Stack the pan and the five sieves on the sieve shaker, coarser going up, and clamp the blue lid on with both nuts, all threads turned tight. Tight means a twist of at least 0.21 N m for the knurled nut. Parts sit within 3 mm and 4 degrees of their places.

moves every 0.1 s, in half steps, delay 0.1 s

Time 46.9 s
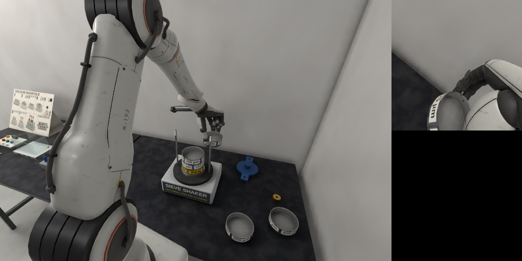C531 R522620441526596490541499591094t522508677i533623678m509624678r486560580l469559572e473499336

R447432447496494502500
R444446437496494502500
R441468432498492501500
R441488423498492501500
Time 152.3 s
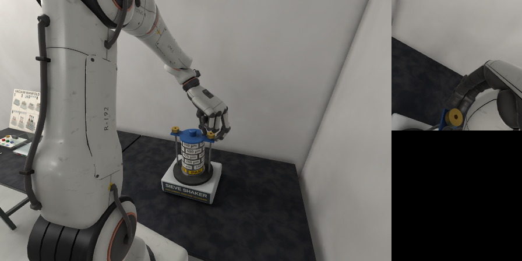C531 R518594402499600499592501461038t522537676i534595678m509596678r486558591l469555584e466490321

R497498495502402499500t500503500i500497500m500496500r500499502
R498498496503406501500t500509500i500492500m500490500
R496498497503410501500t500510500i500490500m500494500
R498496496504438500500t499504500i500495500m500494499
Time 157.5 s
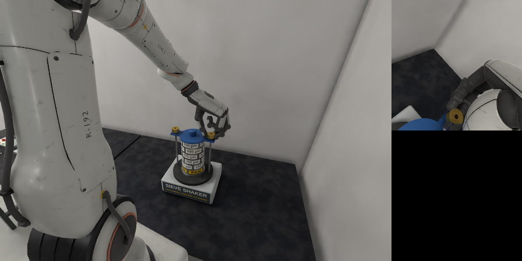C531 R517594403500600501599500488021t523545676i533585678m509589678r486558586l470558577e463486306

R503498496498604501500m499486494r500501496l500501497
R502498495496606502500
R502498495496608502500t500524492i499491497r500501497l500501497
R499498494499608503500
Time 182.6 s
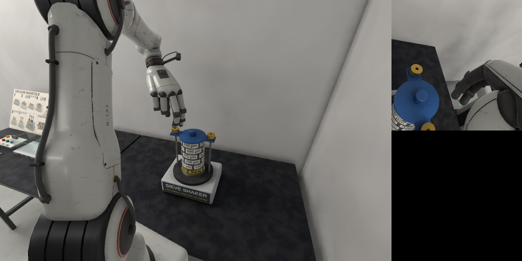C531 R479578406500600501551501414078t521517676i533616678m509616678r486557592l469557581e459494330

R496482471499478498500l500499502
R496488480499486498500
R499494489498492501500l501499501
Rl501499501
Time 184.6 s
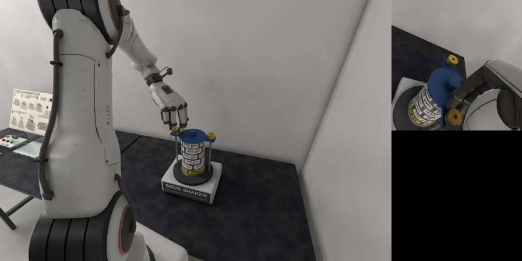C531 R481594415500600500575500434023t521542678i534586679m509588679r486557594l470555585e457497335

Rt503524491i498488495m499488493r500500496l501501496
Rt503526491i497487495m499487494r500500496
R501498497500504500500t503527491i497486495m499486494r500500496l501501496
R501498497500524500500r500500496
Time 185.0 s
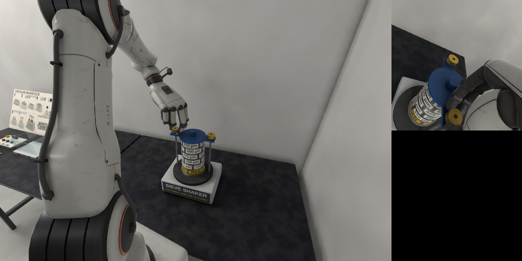C531 R481594415500600500575500434021t521544676i534585678m508587678r486557590l470556581e457497335

R501498497500546500500i498486496r500501496l501501497
R500498496500556500500i498487496r500501496l500501497
R500498496500554500500
R500498496500532500500t507527492r500501496l500501497
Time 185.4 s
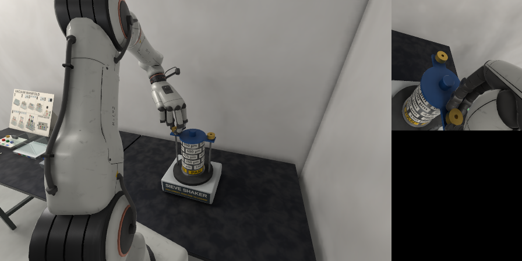C531 R481594415500600500553500415021t518544676i534584678m508588678r486558585l470558577e459501341

hold
R499498494501502502500t509527492m500484494r500501497l500501497
R500498496501502502500t509527491r499501497
R498498496500506500500
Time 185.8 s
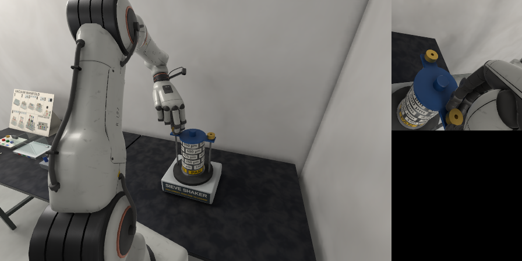C531 R481594415500600500541500409021t517544676i534584678m509589678r486559582l469559574e460502343

R500498496500522500500t510527491r499502499
R500498496501538502500
R500498496501528502500
hold
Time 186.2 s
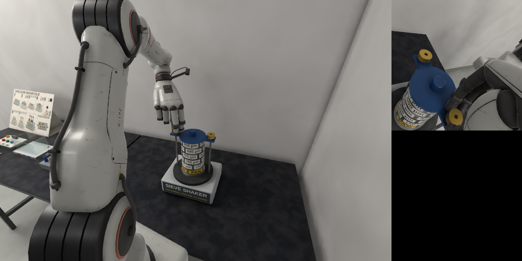C531 R481594415500600500527500404021t518544676i535584678m510589678r485560580l469559572e462504345

hold
R498498496500524500500t511528491m498483493r500501499
R497498495500542500500
R500498496500530500500
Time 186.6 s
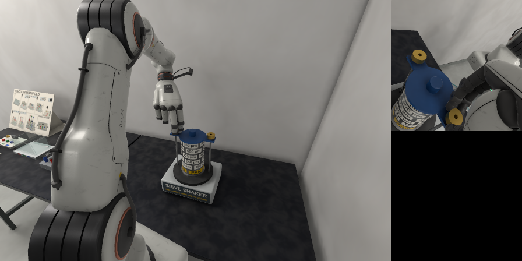C531 R481594415501600500516500401021t518544676i535584678m510589678r485561580l469559572e463505347

hold
hold
R495498496501522502500
R495498496501540502500
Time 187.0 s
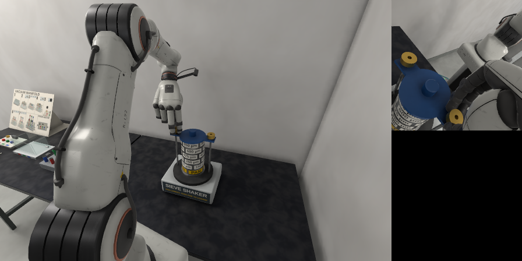C531 R481594414501600500504500400020t523544676i534583678m509589678r486561579l469559572e465506348

R495498496501532502500
hold
hold
R495498496500522500500
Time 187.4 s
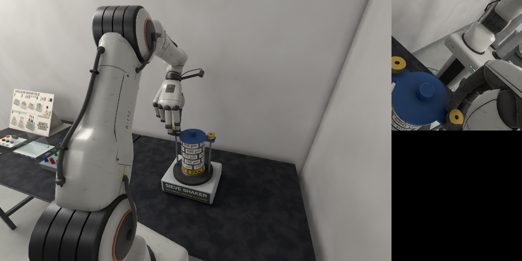C531 R481594414500600500484500401020t522544676i534582677m509589678r486561579l469559572e467507348

R495496496500540500500
R496496497501532502500
hold
Rt504527491
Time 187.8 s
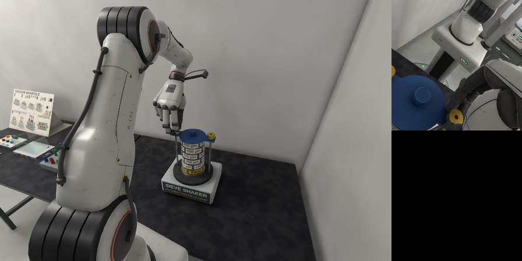C531 R481594414501600500466500406020t524544676i534583678m509588678r486561579l469559572e469507348

hold
Rt503520494i498493498m500488495
Rt501507498i499497499m500496498
Rt500499500i500501500m500501500
R496498497t500499500i500501500
Rt500499500i500502500m500501500
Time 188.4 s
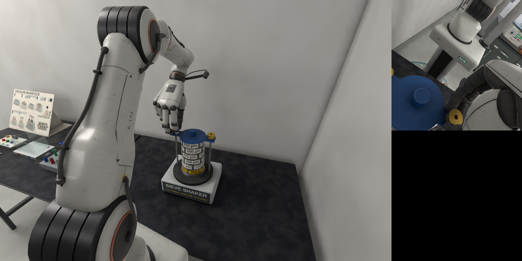C531 R481594414500600500465500406024t524542677i535585678m509590679r486561579l469559572e470507348

R499498498500500500500t500499500i500502500m500502500
Rt499495500i499507500m500506500r500499502l500499502
Rt498492500i500511500m500507500
Rt498494500i499510500r500497508l501497507
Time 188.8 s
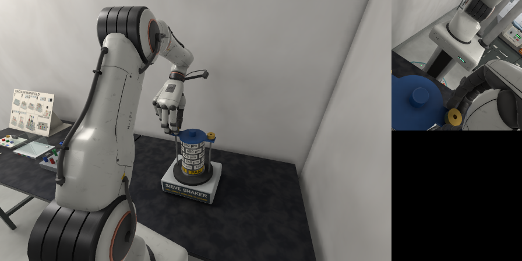C531 R481594414500600500465500406032t524538677i534590678m509594679r486560581l469559573e470507348

Rt498499500i499505500r500498505l501499504
R501498497500492500500t499502500i499500500r500496506l501498508
R501498497500454500500i500499500m500500499r500497505l501499506
R501498497501416502500
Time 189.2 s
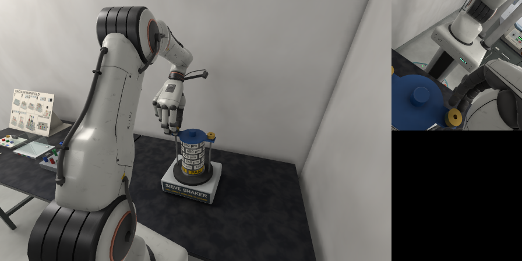C531 R481594414500600500471500404040t522536677i534597678m509597679r486556588l469556581e469507348

R499498498500396500500r500500503l501500502
R499498498501394497500t500503500i500497500m500497500r500502503
R500498500501390497500t500509500i500491500m500492500
R502498499499400498500t499512500i500499500m500489500l500500501
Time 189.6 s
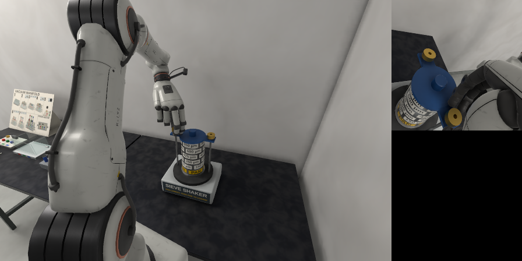C531 R481594414499600501547501412036t522538677i534595678m509595678r486556593l470556584e461502344

R499498498500440500500t499512500i500503500m500488500
Rt499502499i500498500m500501500
Rt499511496i499490498m500497497r500500498l501500498
R501500497499500498500t500521492i498485497m499492495r500500496l501501496
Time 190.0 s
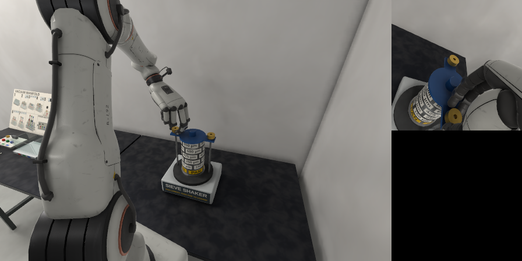C531 R480594415499600500576501435027t523543678i534592678m509590679r486557594l469556585e457496335

Rt501526491i498487496m499488495r500500496
Rt500525491r500500496l501501496
R502496495502504499500t500525491i498488496m500487495r500500496l501501497
R502496495502528499500r500500496l501501497
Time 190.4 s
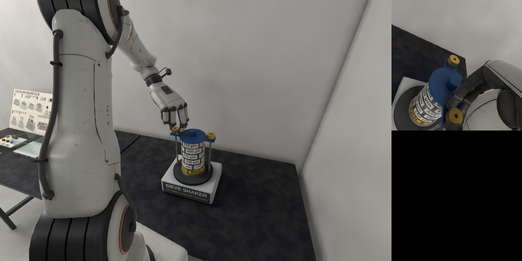C531 R480594415500600500576500435022t523545676i533587677m508589677r486557589l470557580e457497335

R502496495500556500500r500501496l500501497
R502496495499568503500i498489497r500501496l500500497
R501496493501564502500t504526492i498490497r500501496l500501497
R499496494500540500500
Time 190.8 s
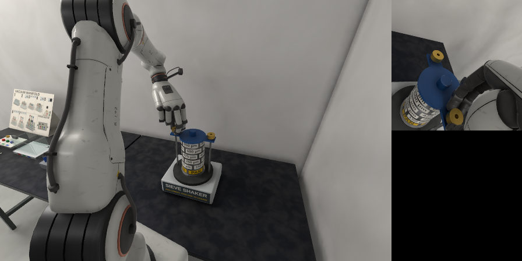C531 R481595415500600500545500411021t516545676i534585677m509589678r486558584l470558576e459501342

Rt510526492r499501497l500501497
R499496494501504502500
R499496494501504502500t512526492m499486494r499502498l500501498
R499496494501508502500
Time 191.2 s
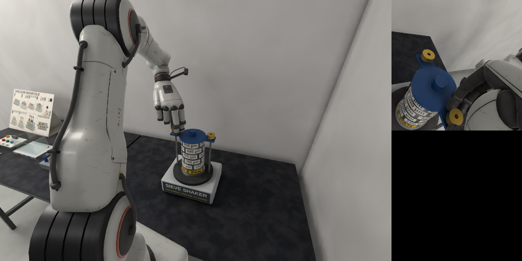C531 R481595415501600500535500406021t515545676i534585677m509589677r486559580l469559573e461503345

R499496494501526502500t513527491r500502499
R499496494500542500500
R499496494500532500500t514527492
hold
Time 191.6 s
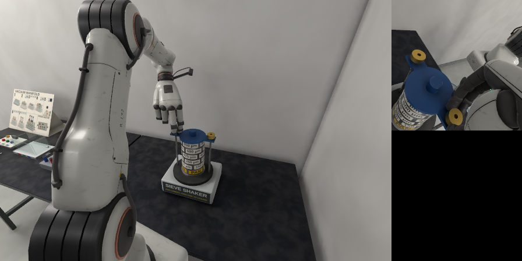C531 R481595415501600500517500401021t514545676i534585677m509589677r486560579l469560572e463505346

Rt517527492
hold
Rt513521494i498493497m500490496
R500496496t504507499i499497499m500497499
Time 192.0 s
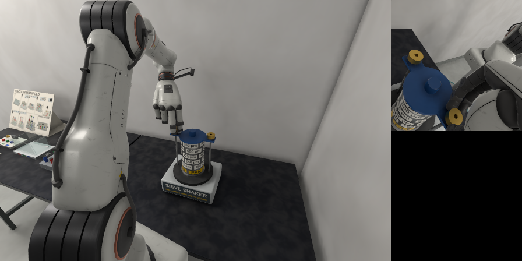C531 R481594415501600500515500401021t515545676i534585677m509588677r486560579l469560572e463505347

Rt500499500i500501500m500501500
Rt500499500i500501500m500501500
Rt500499500i500502500m500502500
Rt501499500i500502500m500503500
R501494497t502495500i499506500m500506500r500499502l500499502
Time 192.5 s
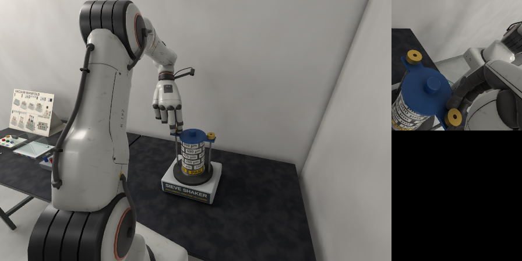C531 R481594414500600500514500401026t514542676i535588677m509590677r486560579l469560572e463505347

R501476497t505491500i499510500m500508500r500496504
R504458495t505493500m500505500r500498509l501497507
R519448488498496501500t504497500r500499506l502496506
R539450479498488501500t503500500r500500504l501498507
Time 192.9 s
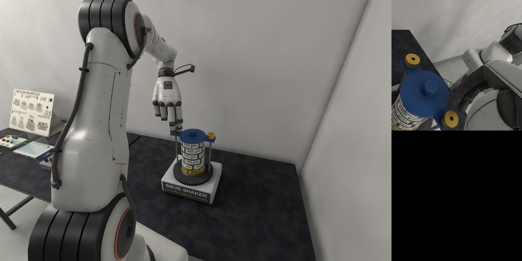C531 R481589414500600500514500401042t518534676i534597677m509598677r486557584l469558575e463504345

R566460472500478500500t502501500r500500503l501499506
R590472464499472498500l500501504
R600488463499470498500r500500503l500500503
R604502465499468498500r500500503
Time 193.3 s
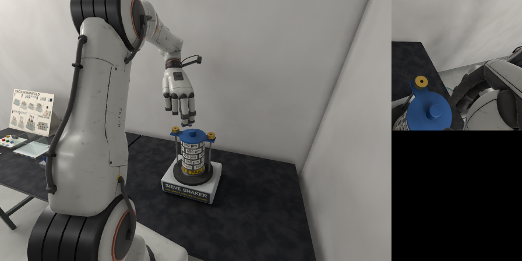C531 R494581409500600500529500404042t521535676i534598677m509598677r486557590l470556584e466499339

R595518470500472500500r500500503
R579532474500476500500i500500501m500501501
R551542482501484497500
R524542490501492497500t500502500i500499500m500498500
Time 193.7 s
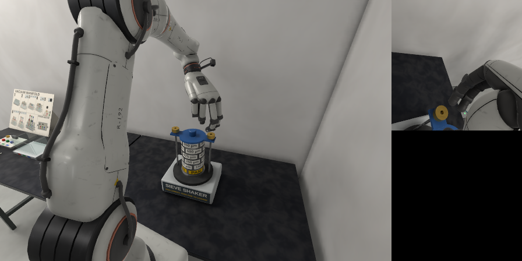C531 R515585403499600500549500413042t521535676i534598678m509598678r486557593l469556585e470496333

R506538494t500507501i500493500m500492500
R500534496t500511501i500488500m500487500
R499520498t500511500i500488500m500488500
Rt500505500i500491500
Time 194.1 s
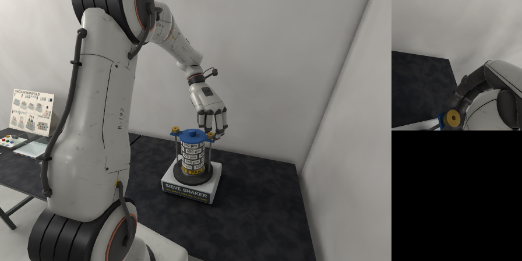C531 R518593402500600500552500414030t521541677i534592678m509591678r486557593l469556585e471496333

Rt501509496i499499498m500497497r500500499l501500498
Rt502520493i498495497m499492495r500500496l501500496
Rt503528490i498492496m499489494
Rt503523493m500490496r500500496l501501496
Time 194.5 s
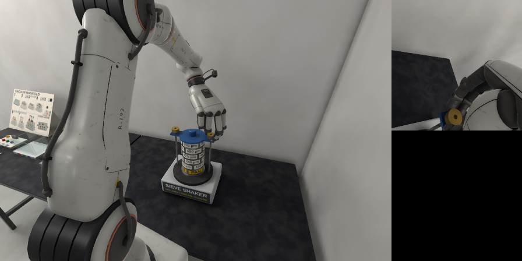C531 R518594402500600500552500414023t521543676i533587677m509588678r486557592l470556583e471497334

R502498495500506500500t503525492m500488495r500500496l501501496
R502498495500530500500i498491497r500500496
R502498495500556500500r500501496l500501497
R500498496500566500500t505525492r499501496l500501497
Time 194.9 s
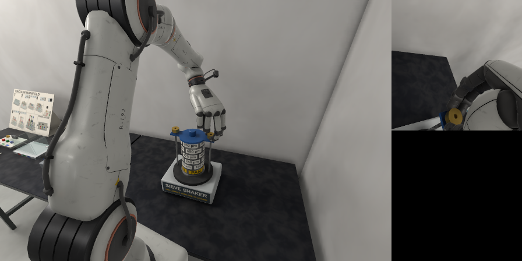C531 R518594402500600500543500410022t519544676i534586677m509589678r486557586l470557578e472498336

R499498494500564500500
R496498493501544502500t511524492m499486494r499501496l500501497
R497498495
hold
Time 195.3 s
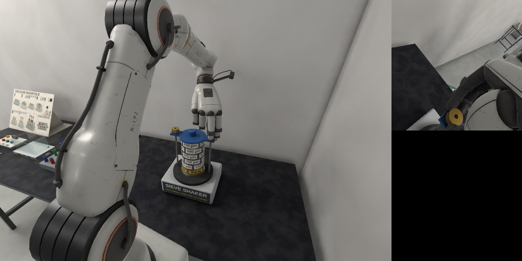C531 R518594402501600500504500400021t516545676i533586677m509589677r486558582l470558575e477503341

Rt511525492r500502499l500501498
R500496496500506500500
R500496496500526500500
R499498494500542500500t512525492r500502499
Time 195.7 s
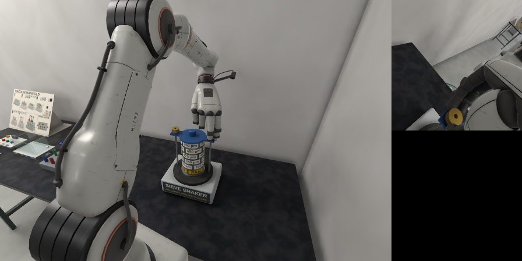C531 R518594402500600500500500400021t516545676i533586677m509589677r486560580l469559572e478503341

R500498496501534502500
hold
Rt515525492
hold
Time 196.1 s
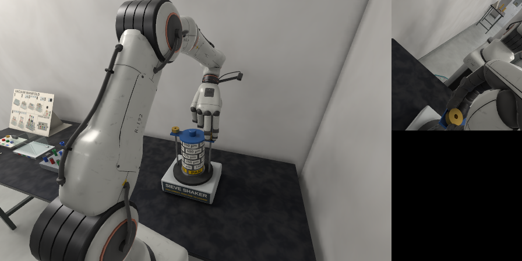C531 R518594402500600500482500402021t516545675i534586677m509589677r486562579l469559572e481505343

Rt512519495i498494498m499490496
R498496496t504506499i499498500m500496499
Rt500499500i500501500m500501500
R498496496t500499500i500501500
Rt500499500i500502500m500502500
Rt501499500i500502500m500503500
R501494497
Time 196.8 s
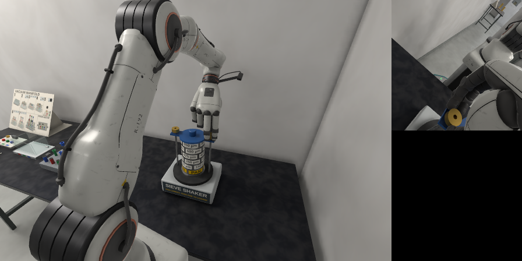C531 R518594402500600500481500402026t515542676i534588677m509590677r486562579l469559572e481505343

R501480497t503492500i500508500m500507500r500499502l500499502
R498462496t503497500i500504500m500502500
R496446493500496500500t504493500i500508500m500506500r500497508l501497507
R495440487500490500500t503491500i500511500m500510500r500498505l501499504
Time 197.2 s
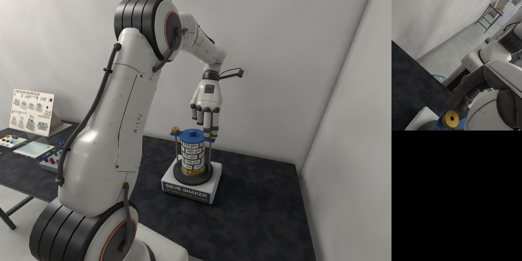C531 R518590401500600501481500402038t517536676i534594677m509596678r486561581l468559573e480504342

R491452478499480498500t502485501i500516501m500515501r500496506l501498508
R484470470499472498500t501483501i500518501m500517501r500497505
R481478465498470501500t501488500m500511500l501499506
R483478464498470501500r500500503
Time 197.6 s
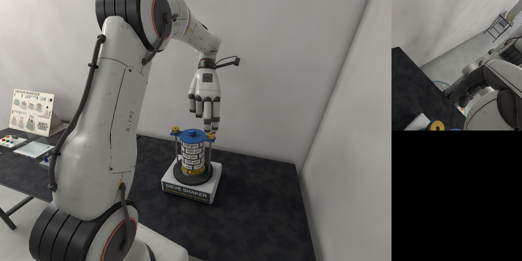C531 R516580397500600501495501400067t520522677i534611678m509611678r486556589l469556581e476498335

R484478465500470500500r500501502
R486480469499474498500m500501500r500501502
R487484475497480499500r500501502
R491488482498484501500
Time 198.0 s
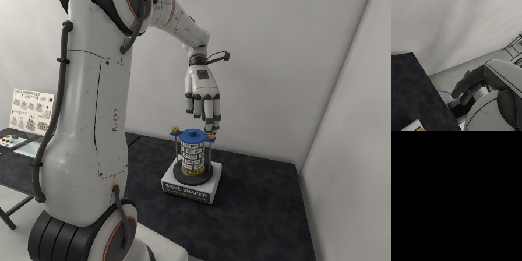C531 R512575390500600501517501401079t521516676i534617678m509617678r486556592l470556584e470492325

R496494488
hold
hold
hold
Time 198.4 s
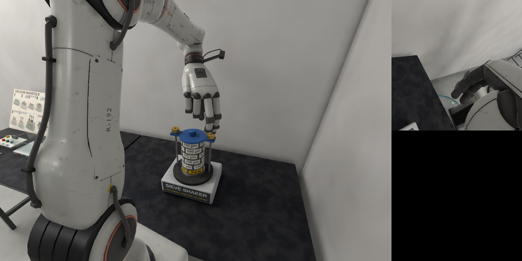C531 R511574388500600501524501403080t521516676i534617678m509617678r486557593l470556584e469491322

hold
hold
R499498498
hold
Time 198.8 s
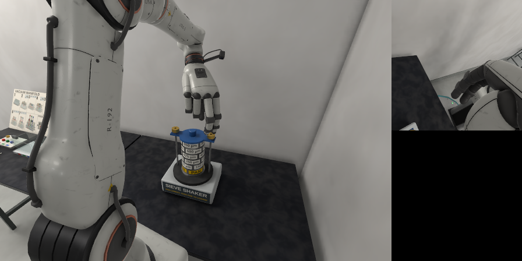C531 R511574388500600500524500403080t521516676i534617678m509617678r486557593l470556584e469491322

hold
hold
hold
hold
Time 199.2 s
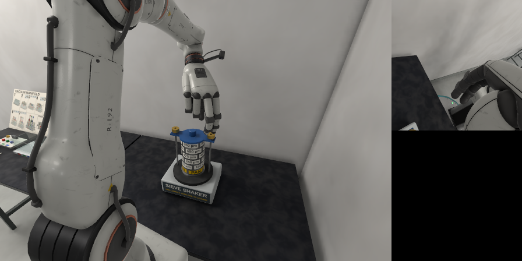C531 R511574388500600500524500403080t521516676i534617678m509617678r486557593l470556584e469491322

done
